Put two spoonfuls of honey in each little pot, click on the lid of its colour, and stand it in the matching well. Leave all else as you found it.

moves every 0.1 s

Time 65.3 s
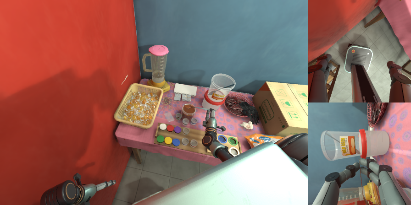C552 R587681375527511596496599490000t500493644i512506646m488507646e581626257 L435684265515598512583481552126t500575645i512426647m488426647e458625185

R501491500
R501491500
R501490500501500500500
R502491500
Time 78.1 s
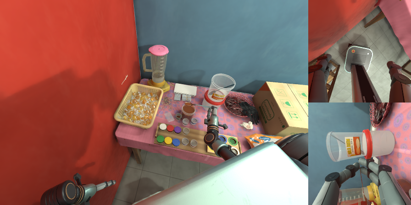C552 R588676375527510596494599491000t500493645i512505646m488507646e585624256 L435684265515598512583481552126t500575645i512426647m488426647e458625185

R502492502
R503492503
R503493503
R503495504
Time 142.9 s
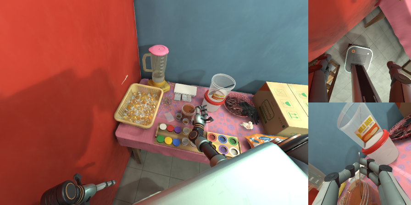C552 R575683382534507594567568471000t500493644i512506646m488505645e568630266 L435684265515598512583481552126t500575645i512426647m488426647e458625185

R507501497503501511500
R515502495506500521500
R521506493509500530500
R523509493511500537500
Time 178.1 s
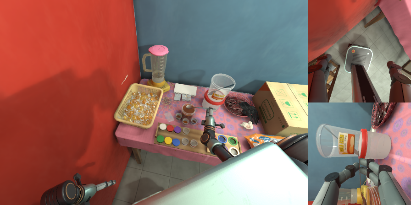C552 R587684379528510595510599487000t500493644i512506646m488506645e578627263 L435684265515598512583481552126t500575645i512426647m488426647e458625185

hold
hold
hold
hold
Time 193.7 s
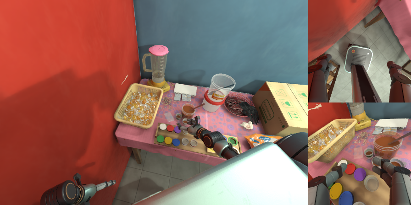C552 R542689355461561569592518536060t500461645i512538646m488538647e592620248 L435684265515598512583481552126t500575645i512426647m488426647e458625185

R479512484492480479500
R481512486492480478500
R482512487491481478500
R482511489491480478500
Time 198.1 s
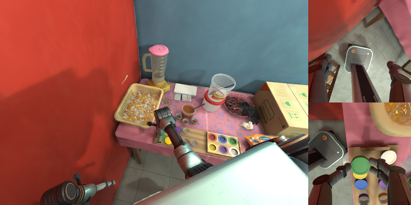C552 R508698341500600500521500598040t500472645i512528646m488530646e538631268 L435684265515598512583481552126t500575645i512426647m488426647e459625185

R520477526500493500500
R527489536500490500500
R530497540500488500500
R532500542500488500500
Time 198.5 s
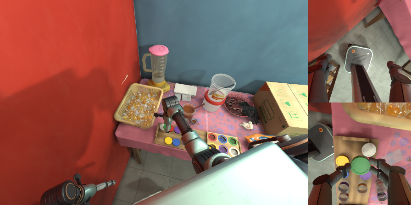C552 R519695356500600500506500600040t500472645i512528646m488530646e545629280 L435684265515598512583481552126t500575645i512426647m488426647e458625185

R531499541500488500500
R531499540500488500500
R529499539501489501500
R529500536501490500500
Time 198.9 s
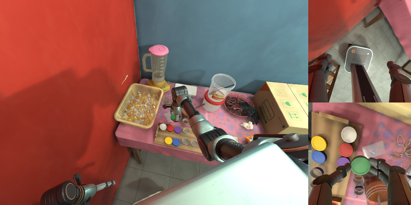C552 R532695373500600500489500599040t500472645i512528646m488530646e551622296 L435684265515598512583481552126t500575645i512426647m488426647e458625185

R527501530500491500500
R521502520500494500500
R515502511
R508501503
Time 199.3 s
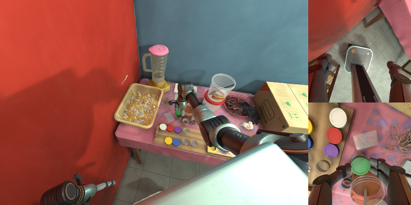C552 R540696381500600499482501598040t500472645i512528646m488530646e553615306 L435684264515598512583481552126t500575645i512426647m488426647e458625184

hold
hold
hold
hold
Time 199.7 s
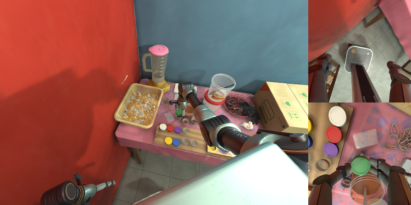C552 R540696381500600500482500598040t500472645i512528646m488530646e553615306 L435684264515598512583481552126t500575645i512426647m488426647e458625184

R500505499
R502511498
R501512498
R501510499
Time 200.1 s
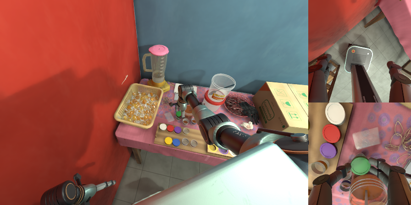C552 R541701381500600499482500598040t500472645i512528646m488530646e552614307 L435684265515598512583481552126t500575645i512426647m488426647e458625184

R500508499
R500506499
R500505499
R500504499
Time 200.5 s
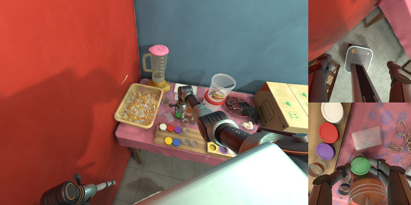C552 R541704381500600500482500598040t500472645i512528646m488530646e551612309 L435684265515598512583481552126t500575645i512426647m488426647e458625184

hold
hold
hold
R500502499
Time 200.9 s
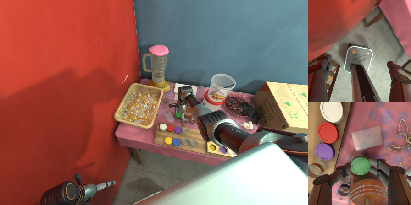C552 R541704381500600500482500598040t500472645i512528646m488530646e551612309 L435684264515598512583481552126t500575645i512426647m488426647e458625184

R500505499
R500506499
R501509498
R501510498
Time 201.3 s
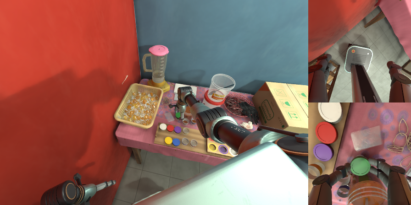C552 R541705382500600500482500598040t500472645i512528646m488530646e550610313 L435684265515598513583480552126t500575645i512426647m488426647e459625186

R501511498
hold
hold
hold
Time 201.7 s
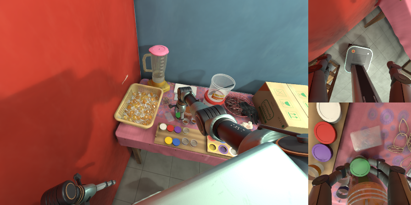C552 R541706383500600500482500598040t500471645i512527645m488529646e549609315 L435684265515598513583480552126t500575645i512426647m488426647e459625186

R501500497
R500491497
R498477497
R496462496
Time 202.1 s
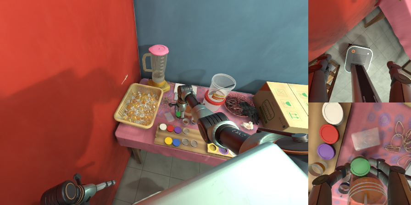C552 R540700380500600500482500598040t500471645i512527645m488529646e551613307 L435684264515598512583481552126t500575645i512426647m488426647e458625184

R505461487501503500500
R518471477500507500500
R531484470500510500500
R540493467500511500500
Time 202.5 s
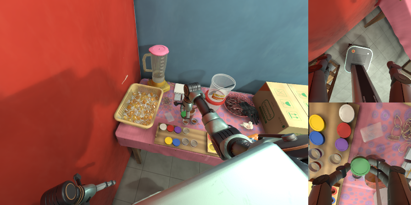C552 R549690372500600501493499600040t500471645i512527645m488529646e563620296 L435684265515598512583481552126t500575645i512426647m488426647e459625185

R546499468499511500500
R548500471499509500500
R549500473500508500500
R550500474500507500500
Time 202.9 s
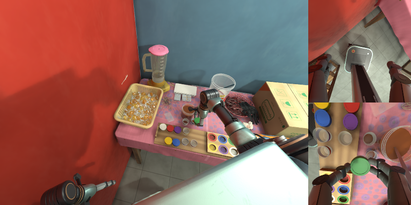C552 R569690360500600500506500600040t500471645i512527646m488529646e584619284 L435684265515598512583481552126t500575645i512426647m488426647e458625185

R551500474500507500500
R549500475500507500500
R549499475500507500500
R549499475500507500500
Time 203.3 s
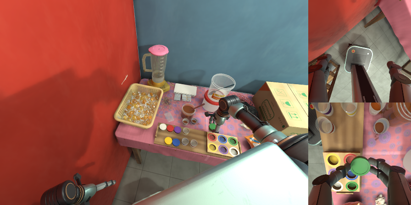C552 R590690350500600500516500599040t500471645i512527646m488529646e604608277 L435684265515598512583481552126t500575645i512426647m488426647e458625185

R549501475500506500500
R548504475500505500500
R549507475
R547509476
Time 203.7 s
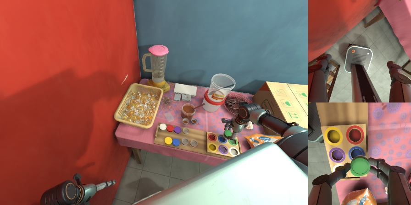C552 R611693339500600500522500598040t500471645i512527646m488529646e617593272 L434684265515598512583481552126t500575645i512426647m488426647e458625185

R537509481
R525506487
R513503493
hold
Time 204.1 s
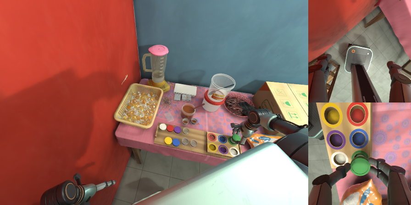C552 R620696335500600500522500598040t500471645i512527646m488529646e620589271 L434684265515598512583481552126t500575645i512426647m488426647e458625185

hold
R499498499
hold
hold
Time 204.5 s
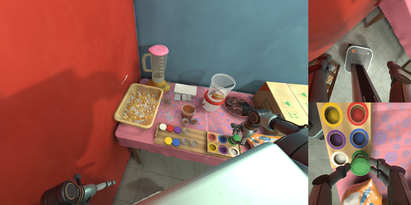C552 R620695335500600500522500598040t500471645i512527646m488529646e620589271 L434684265515598512583481552126t500575645i512426647m488426647e458625185

R499503499
R499507499
R499508499
R500507499500500500500
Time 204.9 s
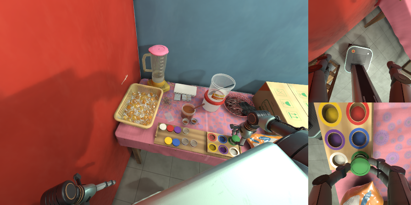C552 R620698335500600500522500598040t500471645i512527646m488529646e618592271 L434684265515598512583481552126t500575645i512426647m488426647e458625185

R500507499
R499507499
R499506499
R499505499t500522493i500484496m500483496
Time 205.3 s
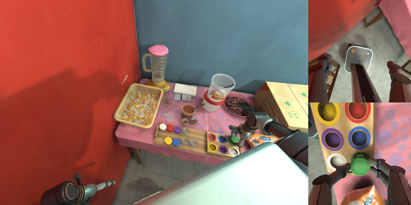C552 R620702335500600500522500598040t500471645i512527646m488529646e616596270 L434684265515598512583481552126t500575645i512426647m488426647e458625185

R499503500t500508498i500494499m500494499
Rt500499500i500501500m500501500
R500501499t500498500i500502500m500502500
Rt500497500i500503500m500503500
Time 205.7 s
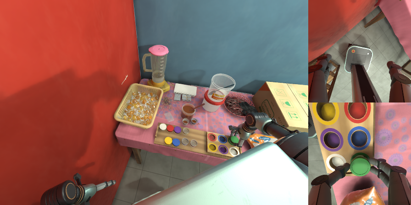C552 R620702335500600500522500598045t500469645i512530646m488532646e615597271 L435684265515598512583481552126t500575645i512426647m488426647e458625185

Rt500497500i500503500m500503500
hold
Rt500498500i500502500m500501500
Rt500498500i500502500
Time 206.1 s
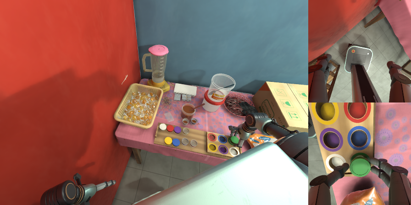C552 R620703335500600500522500598050t500466645i512532646m488534646e615598270 L434684265515598512583481552126t500575645i512426647m488426647e458625185

hold
Ri500502501
R500495499
R500488499t500499501
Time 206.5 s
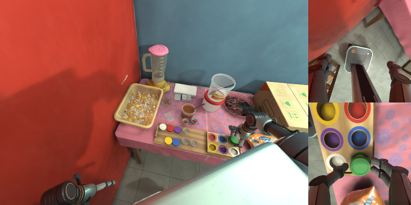C552 R620701335500600500522500598052t500465645i512535647m488534646e615597270 L434684265515598512583481552126t500575645i512426647m488426647e458625185

R491482501
R476480505
R462484508t500496500i500504500m500505501
R453490511
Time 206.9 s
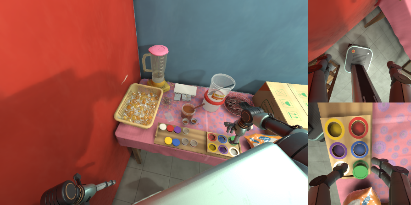C552 R609695337500600500522500598057t500462646i512536647m488536647e618592271 L434684265515598512583481552126t500575645i512426647m488426647e458625185

R448496513m500504500
R447498513
R448499512
R447500512
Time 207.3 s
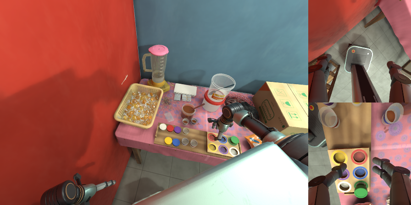C552 R588694343500600500522500598061t500461646i512538647m488539647e608605271 L435684265515598512583481552126t500575645i512426647m488426647e458625185

R446500513
R446499513
R448499512
R449500512
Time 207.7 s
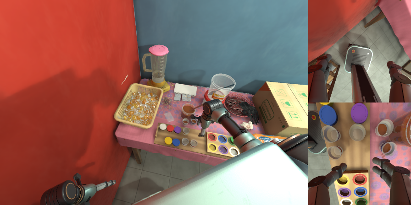C552 R565695349500600500522500598061t500460646i512538647m488539647e591619274 L435684265515598512583481552126t500575645i512426647m488426647e458625185

R448500512
R448499512
R448499512
R448500512
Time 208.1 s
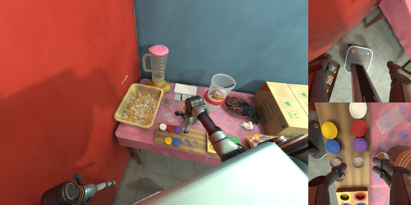C552 R543695354500600500522500598061t500460646i512538647m488539647e570627279 L435684265515598512583481552126t500575645i512426647m488426647e458625185

R447500512
R450499512
R450501512
R453505511
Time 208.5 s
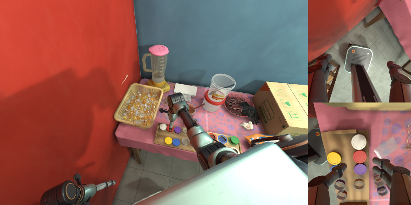C552 R522696360500600500522500598061t500460646i512538647m488539647e550627285 L435684265515598512583481552126t500575645i512426647m488426647e459625185

R461507509
R473508506
R486507502
hold
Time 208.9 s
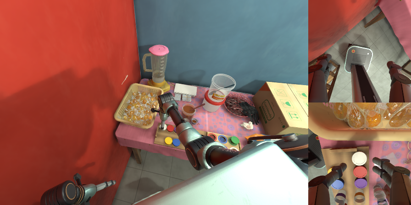C552 R512699362500600500522500598061t500460646i512538647m488539647e540624289 L435684264515598512583481552126t500575645i512426647m488426647e459625184

R500500499
hold
hold
hold
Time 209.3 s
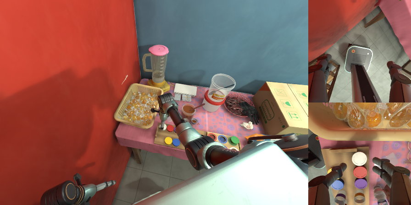C552 R512699362500600500522500598061t500460646i512538647m488539647e540624290 L435684265515598512583481552126t500575645i512426647m488426647e459625185

R500504499
R500511498
R500519497
R501522498
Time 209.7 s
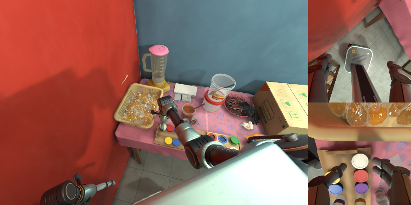C552 R512705362500600500522500598061t500460646i512538647m488539647e539624290 L435684265515598512583481552126t500575645i512426647m488426647e458625185

R501519498
R501513499t500504500i500496500m500496500
R500506499t500505500i500495500m500495500
R500502499t500505500i500495500m500495500
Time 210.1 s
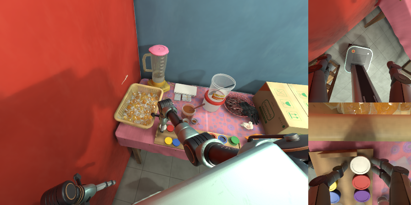C552 R512710362500600500522500598054t500464646i512535647m488535647e538623292 L435684265515598512583481552126t500575645i512426647m488426647e459625185

R500500499t500505500i500495500m500495500
Rt500505500i500499500m500499500
Rt500505500
Rt500505500
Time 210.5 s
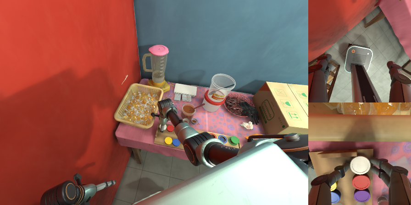C552 R512710362500600500522500598050t500467646i512534647m488535647e538623293 L435684265515598512583481552126t500575645i512426647m488426647e459625185

Rt500505500
Rt500506500
Rt500506500
Rt500506500
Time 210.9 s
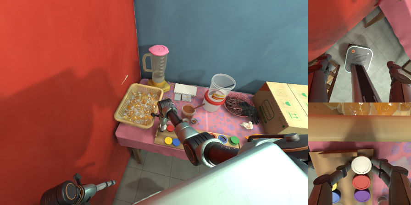C552 R512710362500600500522500598046t500472646i512535647m488535647e538623293 L435684265515598512583481552126t500575645i512426647m488426647e459625185

Rt500506500
Rt500506498i500495499m500495499
R500500500t500517494i500486497m500486497
R500493499t500526489i500477494m500478495
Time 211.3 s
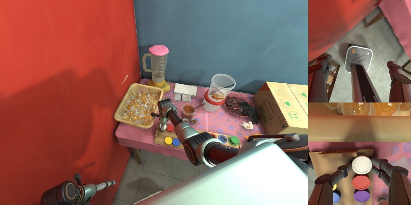C552 R512710362500600500522500598042t500475645i512534646m488533646e538623293 L435684265515598512583481552126t500575645i512426647m488426647e458625185

R500484499t500527488i500475494m500476494
R501469499t500528488i500475493
R505460499500497500500
R515467500500487500500
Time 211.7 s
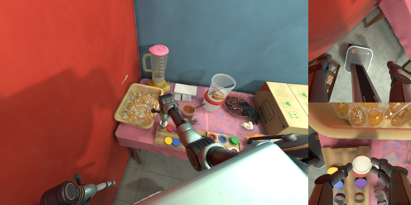C552 R513697362500600500518500598040t500476645i512533646m488532646e540625289 L435684265515598512583481552126t500575645i512426647m488426647e459625185

R526481502500476500500
R537492504500467500500
R542498505499463500500
R543500505499461500500
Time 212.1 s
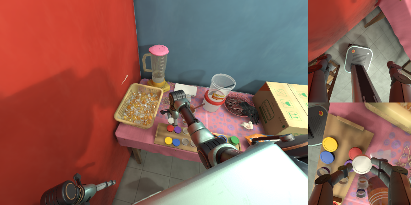C552 R529694364500600500470500596040t500476645i512533646m488532646e551626288 L435684265515598512583481552126t500575645i512426647m488426647e458625185

R543501504500460500500
R541500503500461500500
R540499504500463500500
R534500504500469500500
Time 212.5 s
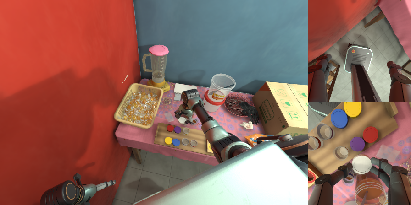C552 R546695366500600500425500567040t500476645i512533646m488532646e563624290 L435684265515598512583481552126t500575645i512426647m488426647e458625185

R527501505500476500500
R518502508500485500500
R510502511500493500500
R503501508
